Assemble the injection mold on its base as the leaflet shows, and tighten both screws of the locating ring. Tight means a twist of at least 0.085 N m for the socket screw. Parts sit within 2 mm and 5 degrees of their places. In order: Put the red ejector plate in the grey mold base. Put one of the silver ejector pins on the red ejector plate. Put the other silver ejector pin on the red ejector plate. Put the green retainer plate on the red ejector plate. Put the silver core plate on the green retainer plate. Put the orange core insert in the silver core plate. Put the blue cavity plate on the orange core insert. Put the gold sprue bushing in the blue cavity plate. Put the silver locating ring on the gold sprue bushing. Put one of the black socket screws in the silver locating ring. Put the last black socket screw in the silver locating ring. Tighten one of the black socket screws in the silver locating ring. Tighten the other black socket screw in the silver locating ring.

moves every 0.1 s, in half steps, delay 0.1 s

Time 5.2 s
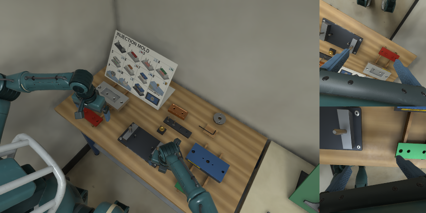C558 R527733311500600500594500465110e549647245 L452688352501600500406501534110e379653356

hold
B502498499
B507492495
B514484490
B521477486
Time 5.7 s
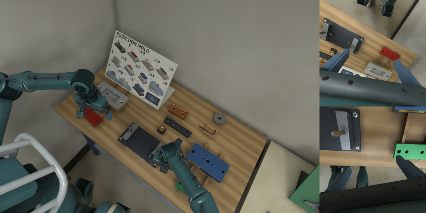C558 R530732310500600500593500464110e551647245 L455688353501600500406501535110e382653357

B526472483
B529468481
B529467481
B528468481
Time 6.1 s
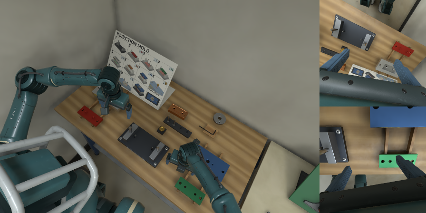C558 R549732311500600500591500459110e565647245 L476688357501600500408501540110e401653364

B525472483
B521477486
B515483489
B508491494
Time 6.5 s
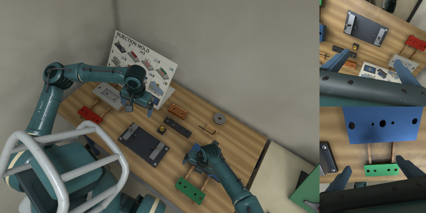C558 R566733310500600500589500455110e580647243 L496688360500600500410501544110e423653371

hold
hold
hold
hold
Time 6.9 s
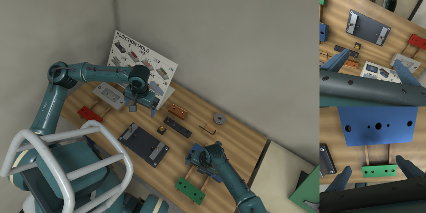C558 R568732310500600500589500454110e583647243 L498688360501600500410501545110e427653372

hold
hold
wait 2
R502500499
R505498496
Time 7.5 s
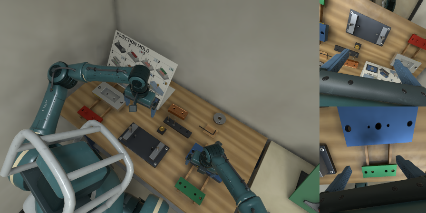C558 R568733310500600500589500454110e583647243 L498688360501600500410501545110e427653372

R508494493
R510494491501502497500e496496487
R512492490e495492485
R515490487499502498500e497496482
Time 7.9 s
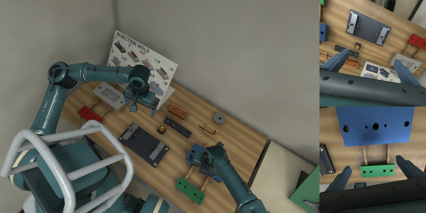C558 R569732309500600500589500454110e582647241 L498688360501600500410501545110e427653372

R518490484499504498500e497500476
R519490481e494500473
R519488479501502497500e493502471
R519488479502502499500e494504468
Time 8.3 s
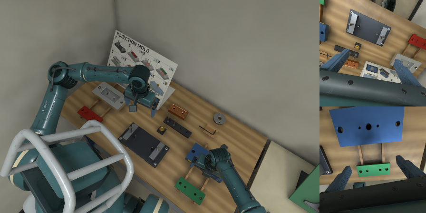C558 R573730306502600501588499452110e581647236 L498688360501600500410501545110e427653372

R516488478502502499500e494506466
R516490476502502499500e493508464
R515490474503502501500e491508465
R513492475e495514464
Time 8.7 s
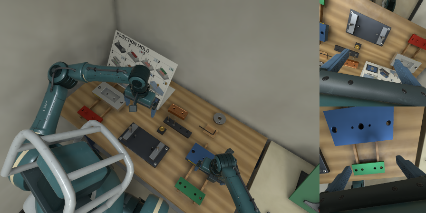C558 R577727301502600502587499451110e580649228 L498688360501600500410501545110e427653372

R509492476501500502500e496520466
R505494477503500503500e494524468
R502496480504498505500e496526466
R498498482504496505500e497530470
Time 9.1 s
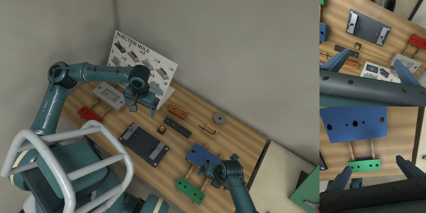C558 R579725296500600504587502450110e579653220 L498688360501600500410501545110e427653372

R497502484504494505500e497534471
R493502490504492507500e499536477
R487502493504490507500e500536481
R486502496504488507500e502536485
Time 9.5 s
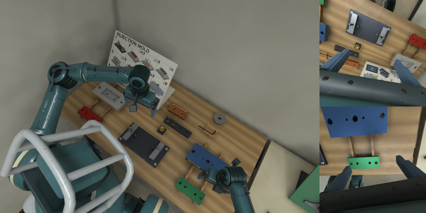C558 R578725292495600508589508454110e578660214 L498688360501600500410501545110e427653372

R483502499504486507500e505542488
R480502504504484507500e507540496
R479502507504482507500e508538504
R478502509504482505500e509536508
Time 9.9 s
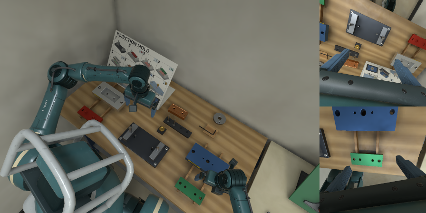C558 R574726292489599511592514464110e579668211 L498688360501600500411501545110e427652372

R476500512504480505500e511536509
R476498512503478503500e511528513
R477496514504476501500e513524515
R477494514504476501500e512520519
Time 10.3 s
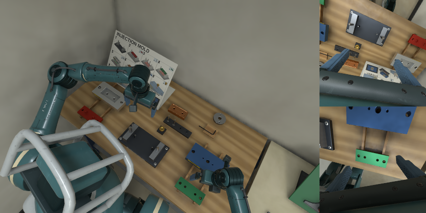C558 R569726295483598511596519479110e581675213 L498688360501600500410501545110e427653372

R480492515502476499500e514516523
R481492512501476497500e512512526
R483490512501476496500
R485488511501476496500
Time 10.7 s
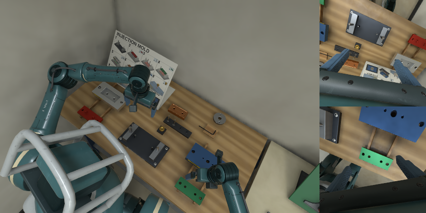C558 R564724298482598510598518497110e583679218 L498688360501600500410501545110e427653372

R487490511501476496500e512504526
R488490508500478494500e510502526
R492488507498480492500e509490522 Le499498498
R494488506498482492500e505486522
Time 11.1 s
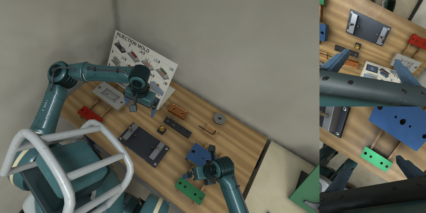C558 R561722300485599507598514515110e585680223 L498688360501600500411501545110e427652372

R495482506497480490500e507480521
R497484503498480488500e507480521 Le499496498
R499488503497482490500e504486513
R500488500498486492500e502488514
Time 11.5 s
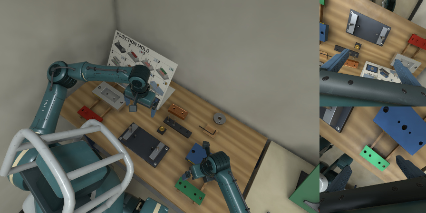C558 R560719301490599504596508528110e587677227 L498688360501600500410501545110e426652372

R500488500498488492500e502486512
R500492500498490492500e502488512
R502492499498492494500e500490508
R502492499498494494500e500490508
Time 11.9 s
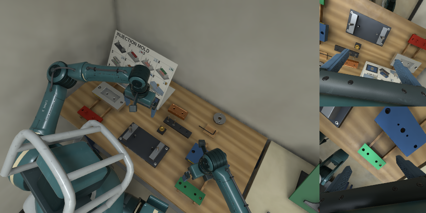C558 R560717301495600502593504536110e587674230 L498688360501600500410501545110e426652372

R502494499498494494500e501490504
R502496499
R502496499499498498500
hold
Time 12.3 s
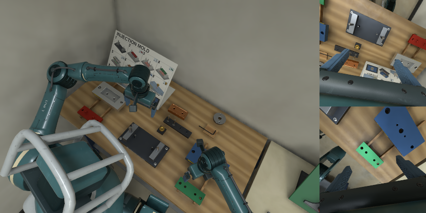C558 R561715301500600500591500541110e587672231 L498688360501600500411501545110e426652372

hold
L498502501500502500466
L489508504500508500500
L478516509500514500500e474498504
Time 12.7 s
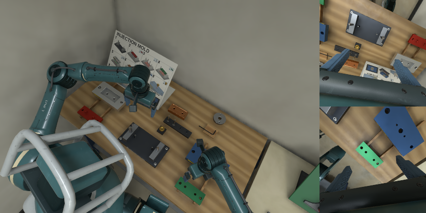C558 R561715301500600500591500541110e587672231 L498688360501600500411501545105e426652372

L466526513500524500500e461504508
L457534516500530500500e454520514
L451540518500534500500e448530516
L447540519500536500500e448532514
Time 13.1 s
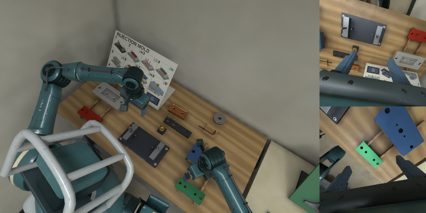C558 R561715301500600500591500541110e587672231 L491693363501600500419501559076e419654374

L447542519499536503500e447530510
L449542518499536503500
L449540518500536500500
L449540518500536500500
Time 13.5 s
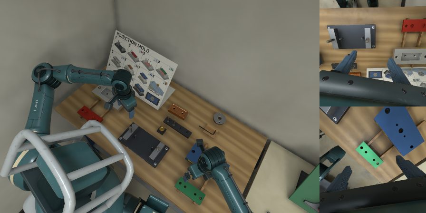C558 R561715301500600500591500541110e587672231 L480702367500600499438500578076e407661377

L447540519500536500500
L449540518500536500500
L449540518500536500500
L449540518501536502500
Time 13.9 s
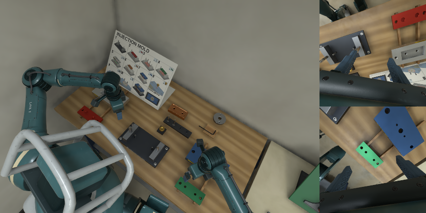C558 R561715301500600500591500541110e587672231 L469711371501600500462501592076e395668377

L447542519501536502500
L449542518500536500500
L449540518500536500500
L449540518500536500500
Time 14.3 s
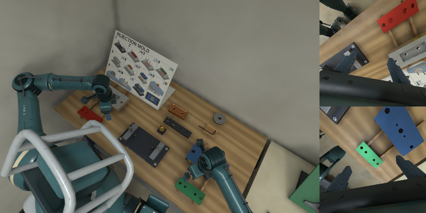C558 R561715301500600500591500541110e587672231 L458720375500600500488500599076e383674374

L449540518500538500500e451516478
L449540518500536500500
L449540518500536500500
L447542519501536502500
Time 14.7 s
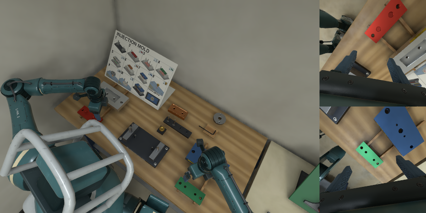C558 R561715301500600500591500541110e587672231 L447729379500600500515500599076e372678369

L450540520500536500500
L450540520500536500500
L451538518500534500500
L457534516500530500500
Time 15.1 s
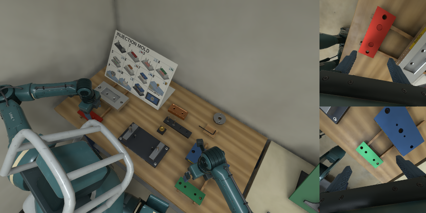C558 R561715301500600500591500541110e587672231 L435738383500600500541500591076e363681363

L468526512500524500500
L478518509500516500500
L489510504502508499500
hold
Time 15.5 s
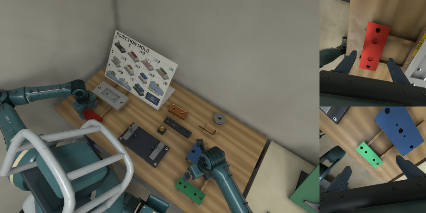C558 R561715301500600500591500541110e587672231 L428744386500600500557500582076e358683359

hold
hold
L500512500
L500526500498500501500
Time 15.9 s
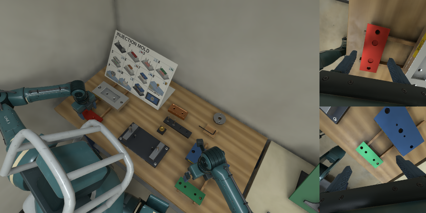C558 R561715301500600500591500541110e587672231 L427744386500600501558499581076e358683359

L498534501
L498536501
L500530500
L500522500
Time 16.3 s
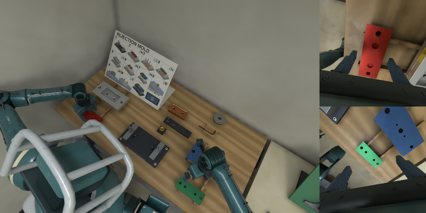C558 R561715301500600500591500541110e587672231 L427751386500600500558500581076e358684359

L500512500
hold
hold
L500500500500500500460
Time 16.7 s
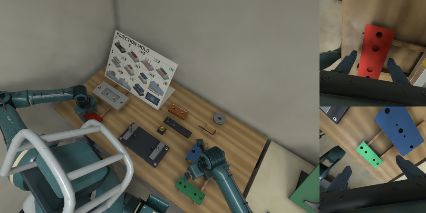C558 R561715301500600500591500541110e587672231 L427754386500600500558500581076e358685359

L500500500500500500460
L500500500500500500460
L502500499500500500460
L502500499500500500460
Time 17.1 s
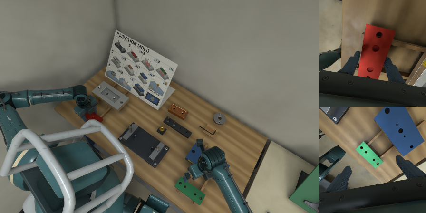C558 R561715301500600500591500541110e587672231 L427754386500600500558500581056e358685359

L500500500500500500490
L500500500500500500490
L500500500500500500490
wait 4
L507480496
L520460490
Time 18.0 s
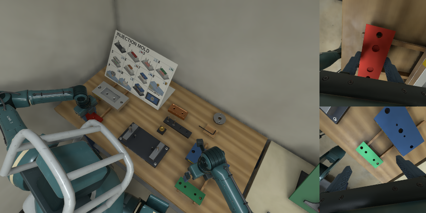C558 R561715301500600500591500541110e587672231 L427754386500600500558500581056e358685359

L550450478
L573448466
L585448458
L587448458e576486547
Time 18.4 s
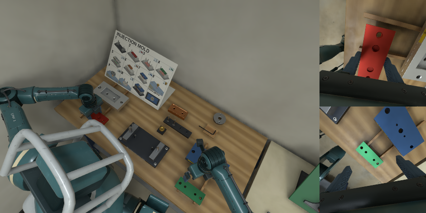C558 R561715301500600500591500541110e587672231 L439743380500600500558500581056e364684364

L589448455e581480546
L591448455500498500500e589478543
L591456457e593480536
L593464456500500500500e604482530
